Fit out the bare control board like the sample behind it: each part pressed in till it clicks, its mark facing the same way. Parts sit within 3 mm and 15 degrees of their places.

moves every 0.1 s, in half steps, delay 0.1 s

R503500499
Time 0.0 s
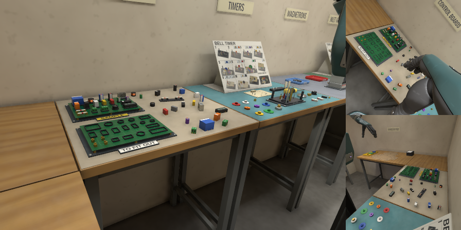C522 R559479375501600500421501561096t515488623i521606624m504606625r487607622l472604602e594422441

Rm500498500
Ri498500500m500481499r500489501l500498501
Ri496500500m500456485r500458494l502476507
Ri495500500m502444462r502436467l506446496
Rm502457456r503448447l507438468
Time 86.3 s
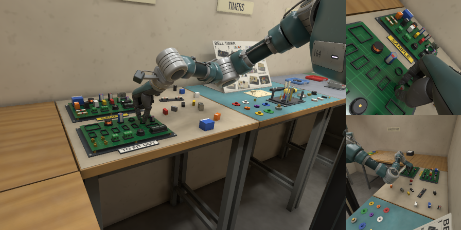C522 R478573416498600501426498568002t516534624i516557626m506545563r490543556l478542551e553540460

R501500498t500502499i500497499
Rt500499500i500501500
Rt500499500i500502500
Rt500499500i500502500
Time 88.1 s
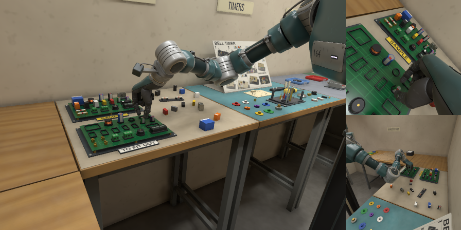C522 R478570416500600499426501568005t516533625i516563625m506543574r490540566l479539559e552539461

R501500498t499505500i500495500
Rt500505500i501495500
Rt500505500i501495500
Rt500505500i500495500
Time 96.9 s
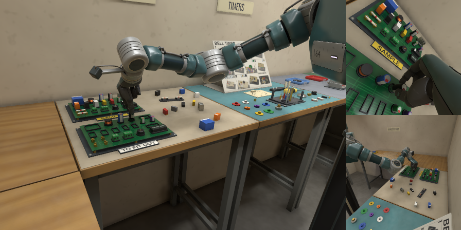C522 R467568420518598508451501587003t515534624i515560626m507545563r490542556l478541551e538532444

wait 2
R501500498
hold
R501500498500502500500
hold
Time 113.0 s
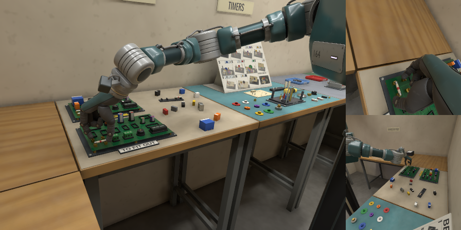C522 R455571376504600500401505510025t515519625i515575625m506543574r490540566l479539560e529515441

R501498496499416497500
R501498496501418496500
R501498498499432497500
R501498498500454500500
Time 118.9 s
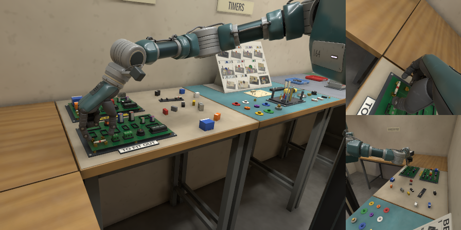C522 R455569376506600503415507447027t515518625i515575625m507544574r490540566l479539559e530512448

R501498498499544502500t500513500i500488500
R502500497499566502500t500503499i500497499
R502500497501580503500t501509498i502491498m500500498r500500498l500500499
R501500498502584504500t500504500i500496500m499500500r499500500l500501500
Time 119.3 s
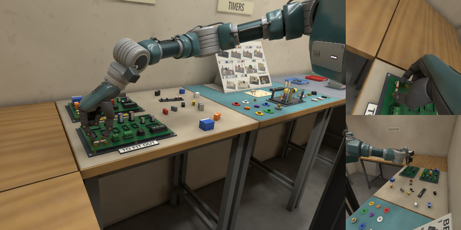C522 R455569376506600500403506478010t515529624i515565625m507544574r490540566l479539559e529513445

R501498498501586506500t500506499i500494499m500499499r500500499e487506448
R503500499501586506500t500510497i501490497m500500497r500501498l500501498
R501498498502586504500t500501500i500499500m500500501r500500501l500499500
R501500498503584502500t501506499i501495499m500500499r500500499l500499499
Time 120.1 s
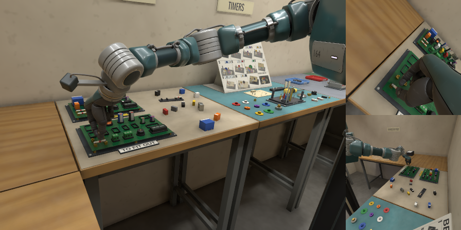C522 R455570376500600499441501580002t515535624i516559625m506544574r490540566l479539560e525512418

R504510501
R503508499500504500500
R502504501
hold
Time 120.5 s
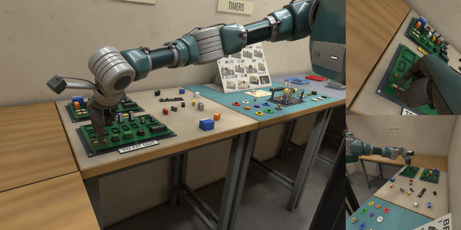C522 R455571376500600499449500586003t515533624i516560625m506544574r490540566l479539560e526513415

hold
hold
R504502501t500505500i500497501
R506502502
R506502502i500496500
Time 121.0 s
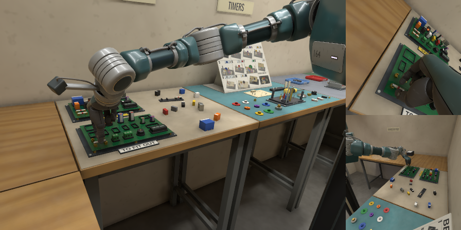C522 R455572377500600499449501586000t515536624i516558626m506544574r490540566l479539560e526513416

Rt500505500i501493500
R503500499
R503500499t500504500i501495500
R503504499t500503499i501495499
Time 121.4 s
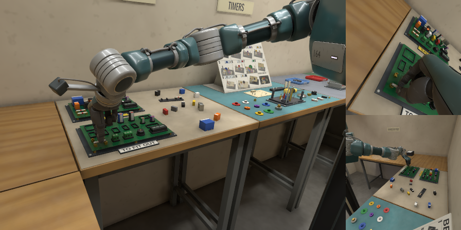C522 R455572377500600500449500586000t515540625i516553626m506544574r490540566l479539560e526514416

R503508499t500508497i501491497m500500498r500500498l500501498
R504514498m500500497r500500497l500500498
R506520499t500508498i501492497m500500497l500500498
R506526499m500500498r500501498l500500498
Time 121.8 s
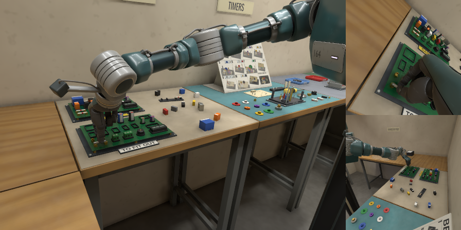C522 R456573377500600500449500586000t515542624i517552626m506544571r490540564l479539558e526514416

R506530499t501507498m500500498r500501498
R506530499501502498500
R506530499
hold
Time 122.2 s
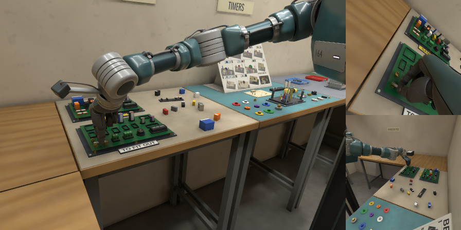C522 R456573377498600500450499587000t515542624i517552626m506544570r490541562l479539556e526515415

hold
R506534499
R506536499
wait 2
R506526499
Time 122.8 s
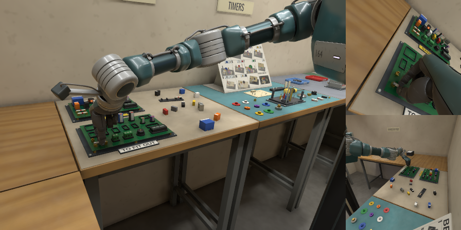C522 R456575377499600500450499587000t514539625i516555626m506544570r490541562l479539556e526515415

Rt502512496i502486495m500500499r500500499l500501499
hold
R504520501t501506498i501492498
R503506499500500500500t500500501i500501500m500500501r500500501l500499501
R501500498t500499500m500500501r500500501l500499501
Rt500498500i500502500
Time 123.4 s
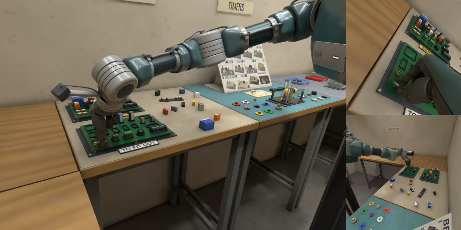C522 R455575377498600500450499586000t513538625i516555627m506544569r490541562l478540556e526515416

Rt501498499i500503500
Rt501498500i499504500
R504498498t502494500i499509499m500500502r500500501l501500501
R504494498i499509497m500500503r500500502l501500502e498490499
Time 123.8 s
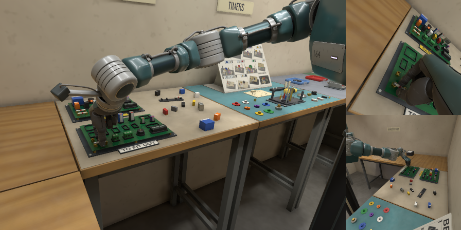C522 R455575377499600500450499587000t514536625i516556627m506544570r490541562l478539556e526515416

R503488499t501495499i499510496m500500503
R500480500501500498500t500500499i499503499m500500502r500500502l500500502
R500482500499500497500i500499502m500500502
R501488498t500502500i500496502r500499501
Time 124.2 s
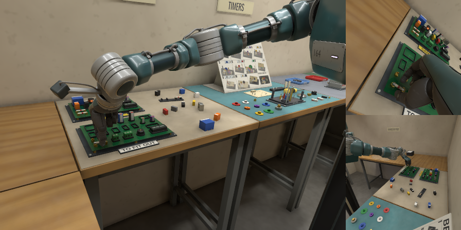C522 R455572377500600500450500586008t515531624i515565624m506544573r490541565l479539559e526513416

Rr500499501
hold
hold
R503498499500490500500t500497500i500503500
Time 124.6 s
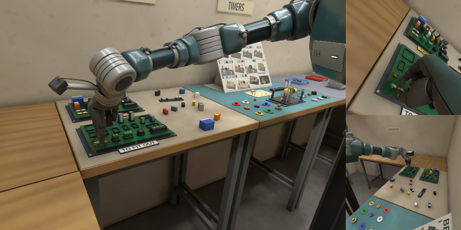C522 R455571377500600500450500586004t515533624i515561626m506544574r490540566l479539559e526513416

R503496499502478501500t500491500i500509500
R503496499502456501500t500486500i500514500
R501498498502434501500
R501498498503420502500e504494583
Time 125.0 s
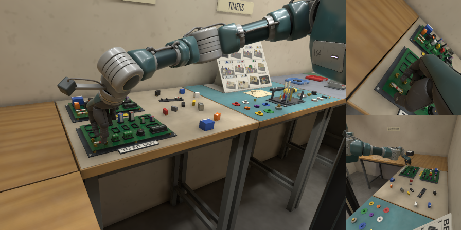C522 R455571377499600501428499569022t515521624i515573626m506544574r490540566l479539559e526513425

R501498498502416504500
R502498497501416503500
R502500497501416503500e515488578
R502500497499416504500
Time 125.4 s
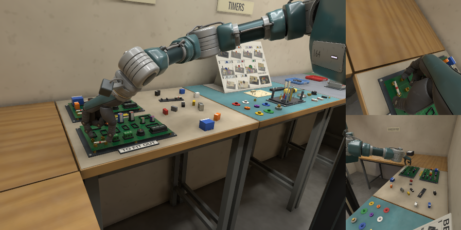C522 R455571377497600501402497517026t515519624i515575626m506544574r490540566l479539559e528511442

R502498497498416503500
R502500497498416503500e516484552
R501500498498422503500
R501498498498442503500
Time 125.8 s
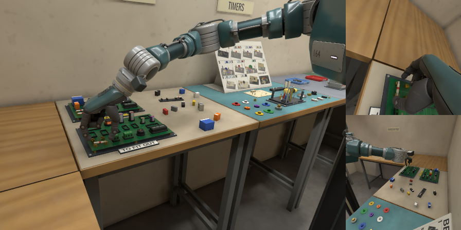C522 R455571376494600498408494461026t515519624i515575626m506544574r490540566l479539559e531508453

R501498498499466502500
R501498498500484500500
hold
R501500498
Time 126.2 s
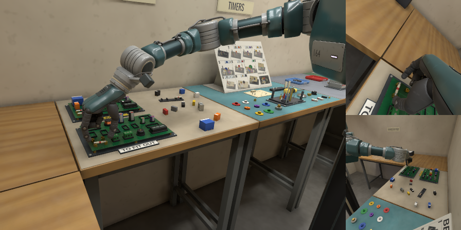C522 R455571376494600496416493446026t515519624i515575626m506544574r490540566l479539559e531507454

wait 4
R502500497
R503500495
hold
hold
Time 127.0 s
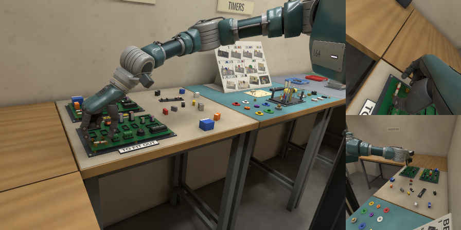C522 R455571376494600496416493447026t515519624i515575626m506544574r490540566l479539559e531507454

hold
R503508499
R502516501
R502518501
R501510498
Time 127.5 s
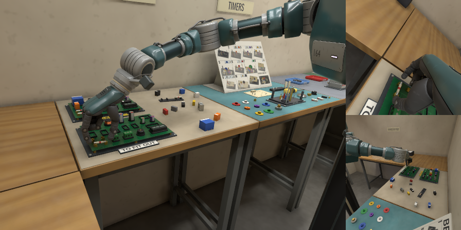C522 R455573376495600496416493447025t515519624i515575626m506544574r490540566l479539559e531508453

R504506498
hold
R503502499
Rt500497501
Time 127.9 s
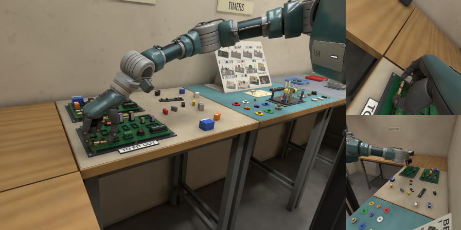C522 R455574376495600496416493447024t516521624i515575626m506544574r490540566l479539559e531509453

hold
Rt499504501i499495500
Rt499505500
Rt499501500i500494500
Ri500494500
Rt499502500i500498500
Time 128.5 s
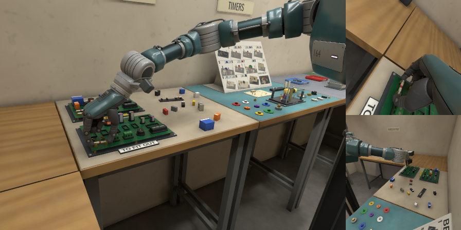C522 R455574376495600496416493447020t516522625i515571626m506544574r490540566l479539559e531509453

Rt500510498i501492498m500500499r500500499
Rt501518496i502486496m500500497r500500497l500500497
Rt501520495i502483495l501500497
Rt500513497i501490497m500500497r500500497
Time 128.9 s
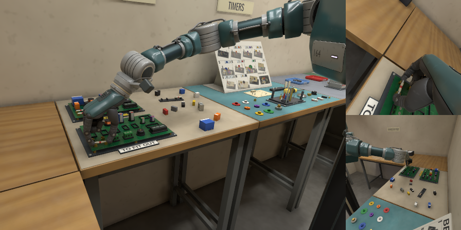C522 R455574377494600496416493447016t516524624i515567625m507544572r490540563l479539557e531509453

Rt500514497i501490498m500500497r500500497l501501498
Rt500511497i501493498m500500497l500500498
Rt500510498i501494499m500500497r500500497l500500498
Rt500507498i501496499m500500497r499501498l500501498
Rm500500499r499502499l500501500
Rm500500501r499501501
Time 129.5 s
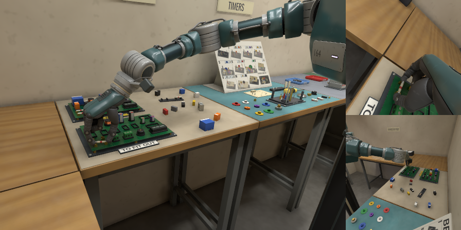C522 R455574377495600496416493447016t516524624i515567625m507544567r490541559l479541554e531509453

Rt500508499
Rl500499501
hold
hold
R501500498
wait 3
Rt500506499m500500501r500500501
Rt500503500i500498500
Rt500499500i500501500m500500499r500500499
Rt500499500m500500499r500500499
Rt500498500i500502500
R502500497t500498500i500503500
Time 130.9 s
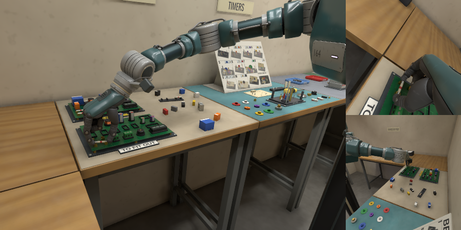C522 R455574377495600496416493447019t516522625i515569625m507544568r490541560l478540555e531509453

Rt500496500i500505500m500500501
Rt500495499m500500503r500500502l500500502
Rt499495499i500504500m500500505r500499503
Rt499495500l500500503
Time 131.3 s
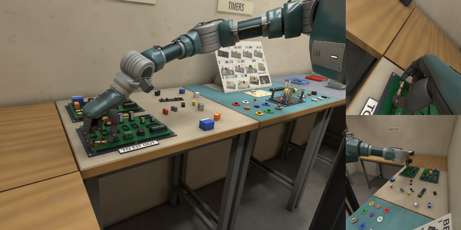C522 R455574376494600496416493447023t516521624i515574625m507544571r490540562l478539557e531509453

Rm499500503r500500502l501500502
Rt499495501r500500502
Rt499494501r500500502l501500501
R503494499m500500501r500500502
R503488499l500500501
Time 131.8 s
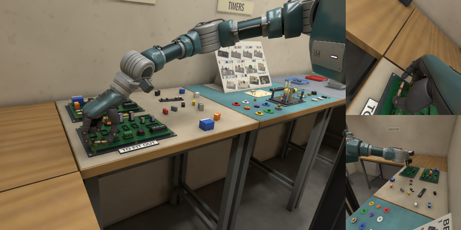C522 R455574376494600496416493447025t515519624i515575625m506544574r490540565l479539559e531508453

R502480501t499494500
R502474501
R503480499t499497500
R504490498t499500500
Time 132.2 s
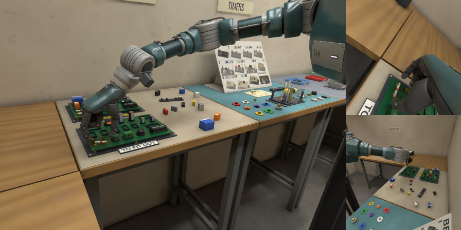C522 R455570377494600496416493447030t515514624i515575625m506544574r490540566l478539560e531507455

Rt500503500
Rt501504500
hold
hold
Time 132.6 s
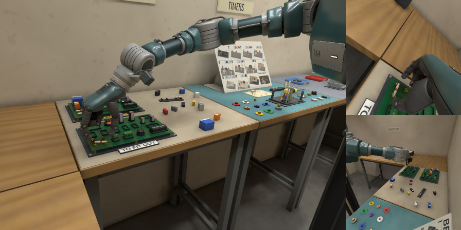C522 R455569377494600496416493447027t515518625i515575625m506544574r490540566l478539560e531506455

Rt500501500
R501498496
hold
hold
hold
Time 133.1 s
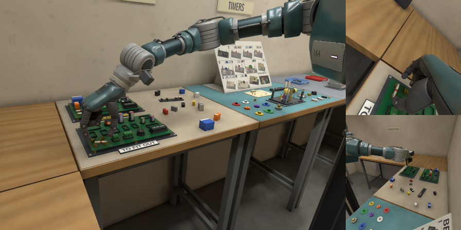C522 R455569376494600496416493447026t515518625i515575625m506544574r490540566l478539560e531506454

R501500498500508500500t500505500i500497501
R501500498500520500500t500510500i500491501
R504500498501544498500t500512500i500489500
R504498498499566497500i500490500
R502498497499580497500t500506498i500493498m500500499r500500499l501500499e486512457
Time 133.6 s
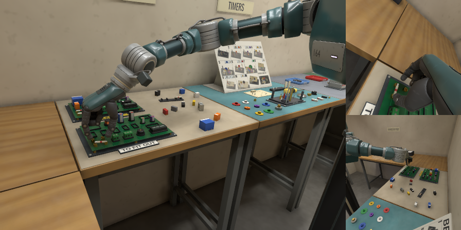C522 R455569376495600497406494465012t515528625i515567626m506544574r490540566l478539560e531509452

R499498497502584497500t500501500i500497500m501500500r500501500l501500500
R499498497502586497500i500497500m501500500r500501500
R501500498501586496500t500507498i501492498m500500499r500500499l500500499
R502502501499586497500t500501500i500498500m499500500r500499500l500499500e485508419
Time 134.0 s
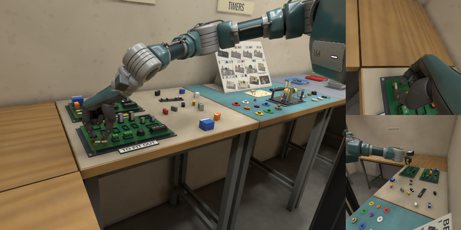C522 R455569376497600500403497522007t515530624i515562626m507543574r490541566l479539559e527511439

R502500501499586497500t500503499i500497499
R502498501499584497500t501507498i501493498m500500498r500500499l500500499
R504500498499578497500t500499500i500501500m500500501r500501500l500500501
R504504498499558497500t501505499i501495499m500500499r500501499l500501499
